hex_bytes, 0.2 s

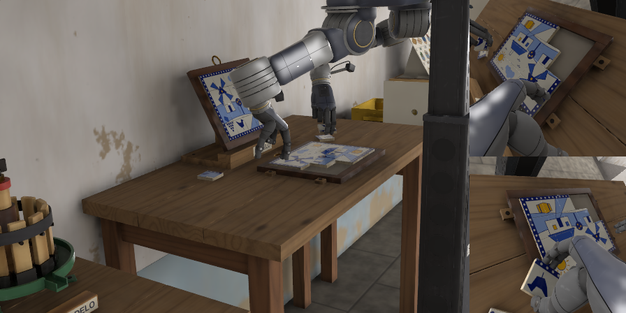R 282 454 1897, -1 97 23, 3 23 -97, 49, tips 15 12 124, 23 77 125, 6 77 125, -11 43 56, -22 42 51. L 80 454 1598, -19 97 -15, -76 -24 -61, 85, tips 15 3 125, 24 -97 126, 6 -97 126, -10 -40 66, -21 -39 60. Base. Camera 522, -1 27 96, 100 5 0

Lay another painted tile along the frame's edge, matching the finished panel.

85CADC7607D977159CA408008008008008008008008008008008008008008008006EA96585C8188DB4581B5800800800800800800800800800800800800800800800800800800
